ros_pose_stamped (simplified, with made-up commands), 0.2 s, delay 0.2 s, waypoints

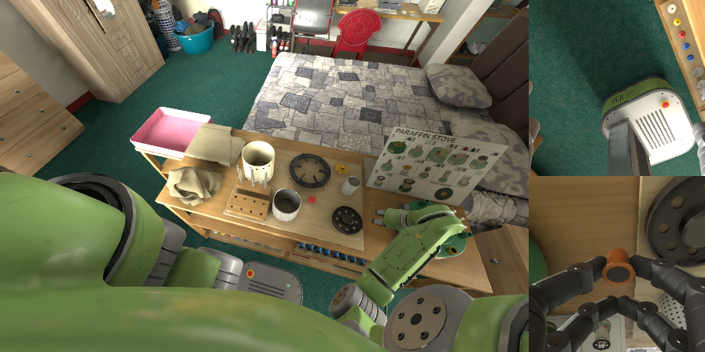R 436 -372 105, 35 0 -94, 2 100 1, 12, tips 18 -12 146, 18 15 146, -18 6 146, -18 -5 146. L 83 528 59, 0 0 -100, 87 -50 0, 126, tips 18 74 147, 18 -74 147, -18 -74 147, -18 74 147. Base. Camera 98 19 785, 51 14 -85, 26 -97 0
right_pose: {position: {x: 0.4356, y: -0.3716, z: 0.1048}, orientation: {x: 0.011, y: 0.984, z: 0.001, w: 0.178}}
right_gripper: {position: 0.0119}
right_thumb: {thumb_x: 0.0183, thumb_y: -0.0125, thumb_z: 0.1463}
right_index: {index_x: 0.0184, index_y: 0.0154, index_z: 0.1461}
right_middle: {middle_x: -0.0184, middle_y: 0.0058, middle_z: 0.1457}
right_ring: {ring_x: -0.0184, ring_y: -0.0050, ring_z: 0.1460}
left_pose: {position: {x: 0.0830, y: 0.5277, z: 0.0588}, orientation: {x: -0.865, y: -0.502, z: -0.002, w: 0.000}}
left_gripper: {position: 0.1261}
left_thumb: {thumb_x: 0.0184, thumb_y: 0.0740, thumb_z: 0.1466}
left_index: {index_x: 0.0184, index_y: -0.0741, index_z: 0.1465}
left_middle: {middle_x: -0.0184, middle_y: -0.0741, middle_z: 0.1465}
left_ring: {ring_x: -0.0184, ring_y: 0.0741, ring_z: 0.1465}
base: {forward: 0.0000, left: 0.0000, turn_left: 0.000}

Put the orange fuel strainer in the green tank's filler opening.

right_pose: {position: {x: 0.4199, y: -0.4837, z: 0.1547}, orientation: {x: -0.050, y: 0.984, z: 0.010, w: 0.173}}
right_gripper: {position: 0.0000}
right_thumb: {thumb_x: 0.0183, thumb_y: -0.0021, thumb_z: 0.1422}
right_index: {index_x: 0.0184, index_y: -0.0003, index_z: 0.1400}
right_middle: {middle_x: -0.0184, middle_y: -0.0101, middle_z: 0.1378}
right_ring: {ring_x: -0.0184, ring_y: 0.0108, ring_z: 0.1382}
left_pose: {position: {x: 0.0834, y: 0.5273, z: 0.0590}, orientation: {x: -0.867, y: -0.498, z: -0.002, w: 0.000}}
base: {forward: 0.0000, left: 0.0002, turn_left: 0.000}
